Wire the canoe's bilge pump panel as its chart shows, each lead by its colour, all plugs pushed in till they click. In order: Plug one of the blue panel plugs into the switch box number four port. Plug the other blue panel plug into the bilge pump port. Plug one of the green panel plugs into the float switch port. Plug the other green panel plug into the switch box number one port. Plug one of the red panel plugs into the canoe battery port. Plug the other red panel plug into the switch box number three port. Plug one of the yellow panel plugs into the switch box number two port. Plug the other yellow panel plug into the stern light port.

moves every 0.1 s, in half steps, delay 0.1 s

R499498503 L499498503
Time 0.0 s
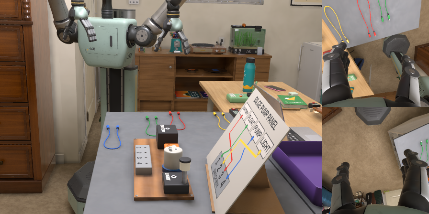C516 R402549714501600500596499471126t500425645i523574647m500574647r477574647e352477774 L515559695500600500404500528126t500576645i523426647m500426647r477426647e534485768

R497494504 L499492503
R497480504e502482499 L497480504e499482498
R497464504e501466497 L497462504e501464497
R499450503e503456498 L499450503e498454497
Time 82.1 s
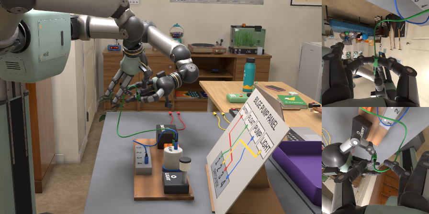C516 R482576567505589545421531447040t500470645i523602630m500528647r477602629e408500504 L482588572421533448555499416005t500514628i523422645m500491630r477423645e484536672

hold
hold
hold
hold
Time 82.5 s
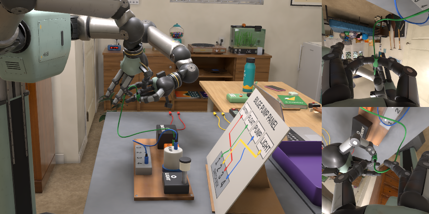C516 R482577567505589545421531447040t500470645i523602630m500528647r477602629e408500504 L482588572421533448555499416005t500514628i523422645m500491630r477423645e484536672

R499506503499500498500m500499500
R500514504t500504500m500495500
R500520509499500498500
R501520511t500504500m500495500
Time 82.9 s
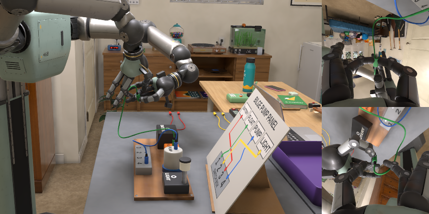C516 R482579568506589544421531447036t500471645i523602630m500525647r477602629e408501504 L482588572421533448555499416005t500514628i523422645m500491630r477423645e484536672

R500518509499500498500t500504500m500495500
R499512507t500504501m500495500
R498506505t500504501m500494500
R497500504500502500500t500505500m500494500
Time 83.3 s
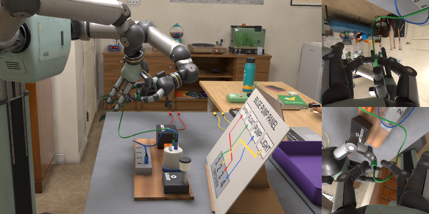C516 R483583569506590544421532447025t500476645i523602630m500519647r477602629e410503504 L483588572421533448555499416005t500514628i523422645m500491630r477423645e484536672

Rt500506500m500494500
R498498501499500498500t500506500m500494500
Rt500505500m500494500 Lt500483489i500501500m500528476
R497498504500500500500t500506500m500494500
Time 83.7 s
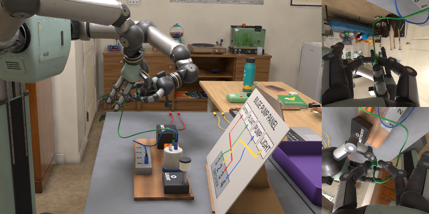C516 R483583569507590544421532447014t500481645i523602630m500513647r477602629e410503504 L482588572421533448555499416005t500514628i523422645m500491630r477423645e484536672

Rt500506500m500494500
Rt500506499m500499499
R498498501t500513494i500499501m500479490r500498502
Rt500525487i500496503m500463477r500494505
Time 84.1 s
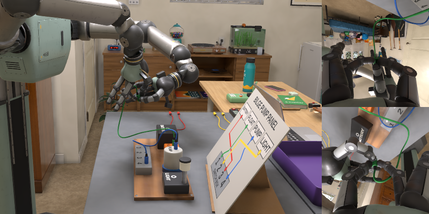C516 R483583569507590544421532448009t500484646i523602630m500512648r477602629e410503504 L482588572421533448555499416005t500514628i523423645m500491630r477423645e484536672

Rt500533479i500493506m500453463r500494505
Rt500532480i500494505m500454464r500494505 L499498503
Ri500494505r500494505
Rt500531481i500493505r500493505
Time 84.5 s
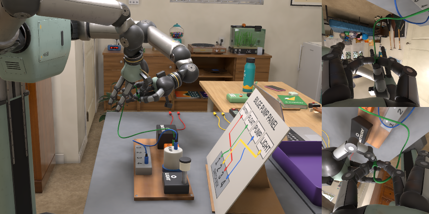C516 R483583569507590544421532448005t500486645i523596635m500510647r477596635e410503504 L482587572421533448555499416005t500514628i523423645m500491630r477423645e484536672

Rr500493505
hold
Ri500496502r500495503 Lt500487492m500523483
Ri500496503 Lt500495498m500509495
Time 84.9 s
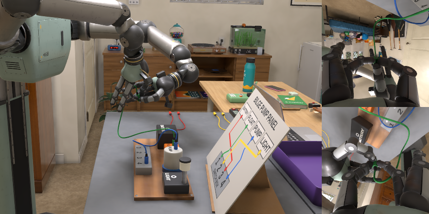C516 R483583569507590544421532448005t500486645i523590639m500510647r477589640e410503504 L482587572421533448555499416005t500514628i523423645m500491630r477423645e484536672

Ri500495503 Lt500501500m500501500
Rr500497501 Lm500499500
Ri500499500r500497501
Ri500499500r500497502 L500500504t500501499m500499499
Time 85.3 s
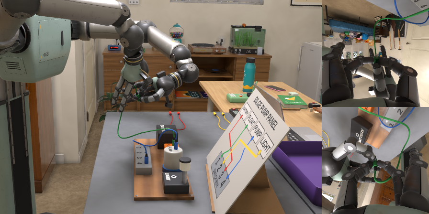C516 R483583569507590544421532448005t500487644i523584643m500510647r477583643e410503504 L483587572421533448555499416009t500516629i523423645m500489631r477423645e484536672

Ri500498501r500495502 L504500507t500503499i500498499m500497499r500498499
Ri500496502r500496502 L515500514t500507500i500491495m500492499r500491495
L524502523502500499500t500509500i500486492m500490500r500484491
R498502501500504500500r500498501 L528506542505498497500t500506500i500486492r500485492
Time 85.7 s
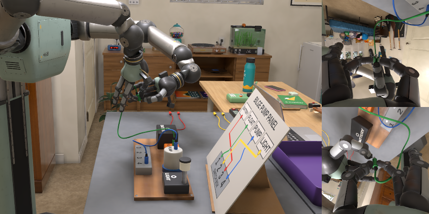C516 R483583569507590544421532448005t500487644i523582644m500510647r477579645e410503504 L485588574421533448555500417017t500520628i523418643m500484630r477418642e484536672

R500506500499508503500 L528510558509494495500t500502500i500485490r500485491
R502510499500514504500 L521516578516490491500i500488492m500499500r500490493
R503514498499522507500i500498501 L511522593521488488500r500493495
R502520495500528509500 L503524604526486485500i500496497
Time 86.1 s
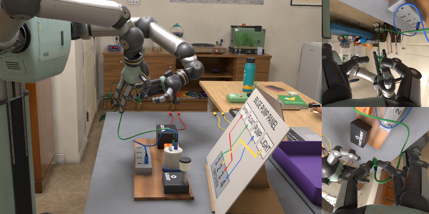C516 R483585568508590543416530454005t500487644i523581644m500510647r477578645e410504504 L491591587426542447560504420027t500523628i523400632m500479631r477400632e484532680

R503524494500532509500 L498526607528486484500
R502524492500534509500 L497528605528486484500i500499499r500498498
R504524491499534510500 L501528605530486483500
R506524490500534512500 L506528604531484485500
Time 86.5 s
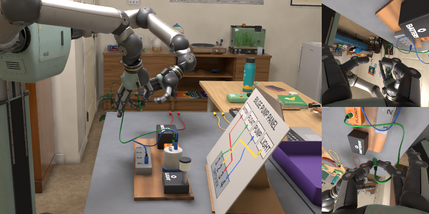C516 R485591566512591541405522479005t500487644i523579645m500510647r477578645e410509502 L492599613440562450571513430026t500523628i523398630m500479631r477399631e481521703

R504526491501536511500 L511528606531484485500
R504526491500536509500e504510500 L515528604528486484500i500498498
R504526491499534510500e508510502 L519526604528486484500e481484540
R505522493500534509500e511514503 L523526602529486486500e486504536
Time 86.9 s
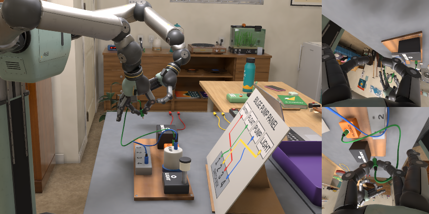C516 R486596564515591538401515502005t500487644i523579645m500510647r477578645e411511501 L496605633452576457579517441026t500523628i523399631m500479631r477399631e477516713

R505524493501534511500 L529528601529486486500e489514534
R504524491501534511500 L533528599529486486500e491512525
R504526491499534510500 L536528597529486486500e493510520
R504526491499534510500 L540526595528486484500e494510515
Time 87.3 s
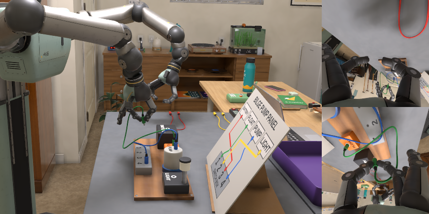C516 R487602562516592534404507527005t500487644i523579645m500510647r477578645e412514501 L503611655465588470587519454026t500523628i523399631m500479631r477399631e474517722

R504526491500532509500 L541526594526486485500
R502530492500528509500 L544526595526486485500
R502534495501522506500 L547526593527486487500
R503534496500514504500 L547526588527486487500
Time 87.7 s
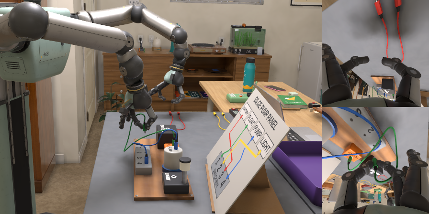C516 R489610560517594530413500550005t500487644i523579645m500510647r477578645e415519502 L514618679478597486594517469026t500523628i523399631m500479631r477399631e472519727

R501532497499508503500 L545528585524488486500
R497524499500504500500 L539532570521490488500
R496516500 L530536557516492491500
L520538535509494492500e509530492
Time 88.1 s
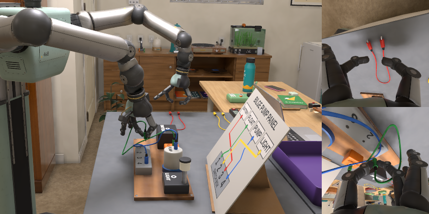C516 R489615560517594530415499553005t500487644i523579645m500510647r477578645e416522502 L523625694486599499597514478026t500523628i523399631m500479631r477399631e472520726

L508536518507496496500
L501528506
L499516498
L497508499
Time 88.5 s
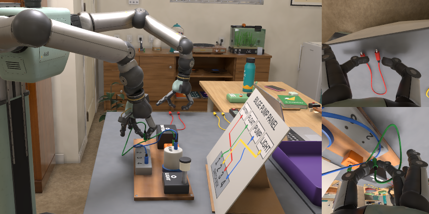C516 R489616560517594530415499553005t500487644i523579645m500510647r477578645e416522502 L525632698488599502597513481026t500523628i523399631m500479631r477399631e474525725

hold
hold
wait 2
R499500498
R498500497 L498496497
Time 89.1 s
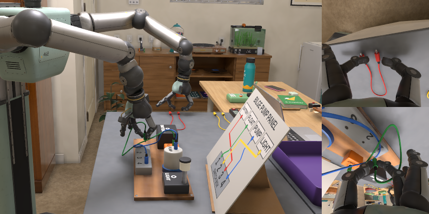C516 R489616560518594530415499553005t500487644i523579645m500510647r477578645e416522502 L525633698488599502597512481026t500523628i523399631m500479631r477399631e474526725

hold
hold
hold
R497502499
R499506498501500502500
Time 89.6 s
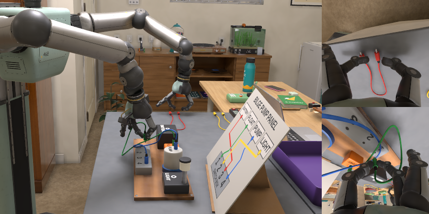C516 R489616560517594530415499553005t500487644i523579645m500510647r477578645e416522502 L525632697488599502597512481026t500523628i523399631m500479631r477399631e474526725

R499508498505500504500
R497510499505500504500
R497510499504500503500
R497510499504500503500
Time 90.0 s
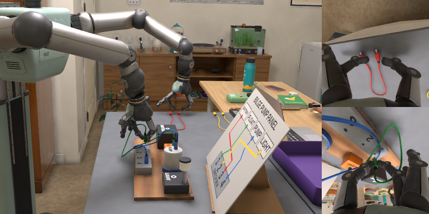C516 R489618560515594532415496553005t500487644i523579645m500510647r477578645e417524502 L525632697488599502597512481026t500523628i523399631m500479631r477399631e474526725

R498510501502500503500
R498510501
R497510499
R497510499
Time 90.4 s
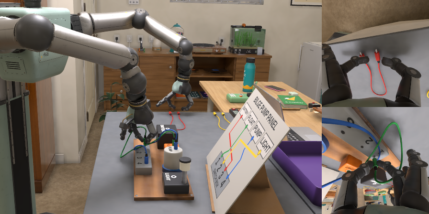C516 R489620560513593533415493553005t500487644i523579645m500510647r477578645e418525503 L525632697488599502597512481026t500523628i523399631m500479631r477399631e474526725

R497508499
R499510498
R499514498
R496516497
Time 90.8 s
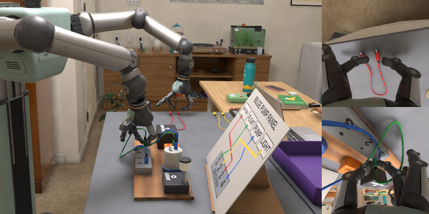C516 R489622560514593533415493553005t500487644i523579645m500510647r477578645e418526503 L525632697488599502597512481026t500523628i523399631m500479631r477399631e474526725

R496518497
R496520497
R496520497
R496520497
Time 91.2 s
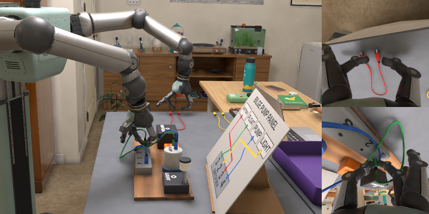C516 R489623560514593533415494553005t500488644i523579645m500510647r477578645e418527503 L525632697488599502597512481026t500523628i523399631m500479631r477399631e474526724

R496520497
R499500498500500500500
R496498497
hold
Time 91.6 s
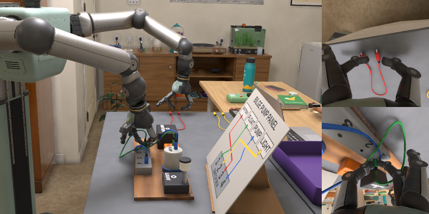C516 R489623560514593534415494553005t500488644i523579645m500510647r477578645e418527503 L525632698488599502597512481026t500523628i523399631m500479631r477399631e474526724

hold
hold
hold
hold
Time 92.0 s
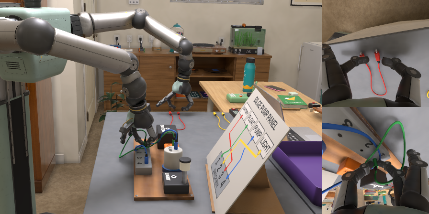C516 R489623560514593534415493553005t500488644i523579645m500510647r477578645e418527503 L525632697488599502597512481026t500523628i523399631m500479631r477399631e474526725

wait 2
L497500499500498500500
L498506501500496500500
L498508501500494500500
L498510501500494500500
L497508499500496500500
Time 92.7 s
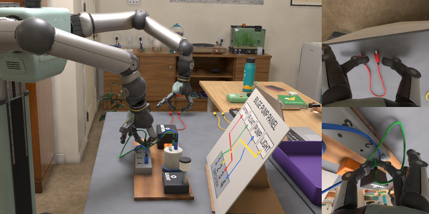C516 R489623560514593534415493553005t500488644i523579645m500510647r477578645e418527503 L525634698488599502598513484026t500523628i523399631m500479631r477399631e474527724

L497508499
L497508499e503516501
L497510499e503522501
L497510499
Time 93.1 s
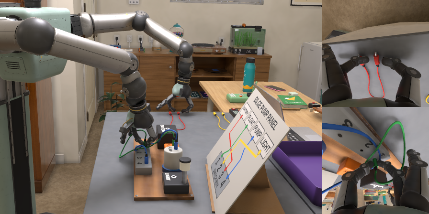C516 R489623560514593534415493553005t500488644i523579645m500510647r477578645e418527503 L525636698488599502598513485026t500523628i523399631m500479631r477399631e474529725

L497508499
L499508498
L499508498
R497498499 L497496499
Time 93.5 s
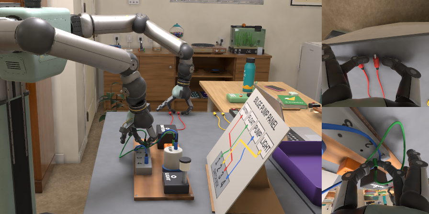C516 R489623560514593534415493553005t500488644i523579645m500510647r477578645e418527503 L525638698488599502598512485026t500522628i523399631m500479631r477399631e474531725

Lt500501502
Lt500501502
Lt500500501
hold
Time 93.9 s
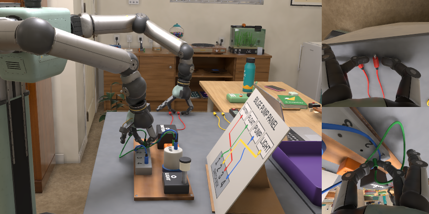C516 R489623560514593534415493553005t500488644i523579645m500510647r477578645e418527503 L525638698488599502598513485026t500523629i523399631m500479631r477399631e474531725

hold
Rt500528484i500501499m500456467r500501499 Lt500498500i500498498m500503500r500498498
Rt500514492i500509495m500473483r500510495 Lt500495500m500505500
Rt500494500i500514492m500502497r500514492 Lm500505500
Rt500484501i500514492m500517500r500517489 Lm500505500r500498498
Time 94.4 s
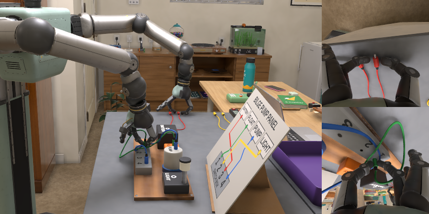C516 R489623560514593534415493553008t500485644i523586641m500511646r477586641e418527503 L525638698488599502598513485019t500519629i523400631m500483631r477399631e474531725

Rt500483501i500513491m500520500r500514490 Lt500497500m500505500
Rt500483501i500510492m500517501r500511492 Lt500497500m500505500
Rt500487500i500505496m500507500r500507495 Lt500497500m500505500
Rt500491500i500504496m500501500r500504497 L497498499t500496500m500505500
